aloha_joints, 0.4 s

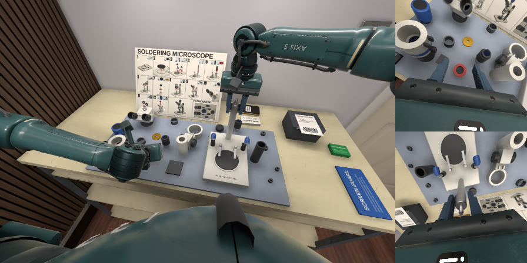R joints 104 12 -105 70 -72 85 57, 531 -39 1028, -1 0 -100, 2 100 0, 31. L joints 83 56 -115 140 -160 91 -65, 397 240 918, 67 24 -71, 34 -94 0, 56. Torso joints 414. Base. Head 10 46. Camera 109 14 1343, 68 12 -72, 17 -99 0
[1.448, 0.978, -2.015, 2.446, -2.785, 1.588, -1.142, 0.51, 1.822, 0.211, -1.824, 1.227, -1.258, 1.477, 0.989, 0.28, 0.414, 0.000, 0.000, 0.000, 0.173, 0.802]

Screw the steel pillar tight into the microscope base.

[1.448, 0.978, -2.016, 2.446, -2.786, 1.588, -1.142, 0.51, 1.821, 0.211, -1.824, 1.227, -1.259, 1.477, 0.988, 0.34, 0.414, 0.000, 0.000, 0.000, 0.171, 0.801]
